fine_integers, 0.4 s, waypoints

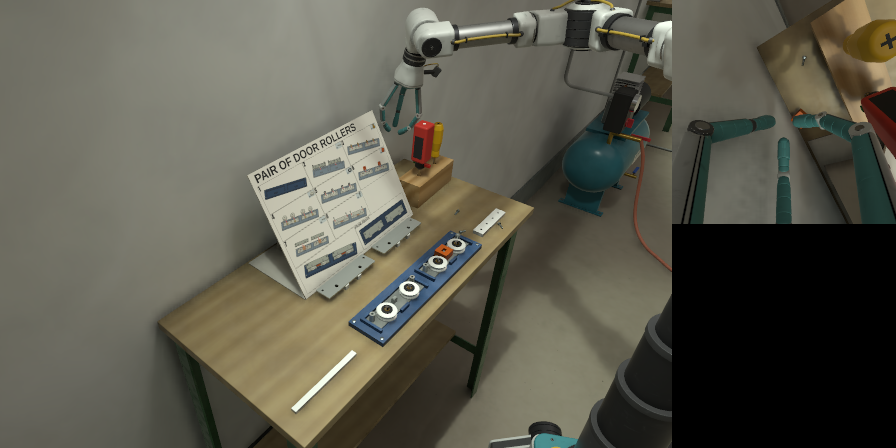R 608 -585 168, 19 -11 -98, -7 99 -12, 24, tips 0 -19 199, 16 10 200, -16 9 199. Base. Camera 490 732 801, 18 -78 -60, -98 -21 -1
60817,-58451,16781,-1180,29439,-1729,2422,0,-1863,19911,1608,961,19968,-1590,877,19910,0,0,0

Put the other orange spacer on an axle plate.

60831,-58577,11290,-1169,29379,-1783,2488,0,-1839,19932,1656,1006,19910,-1634,900,19889,-4,-33,-1
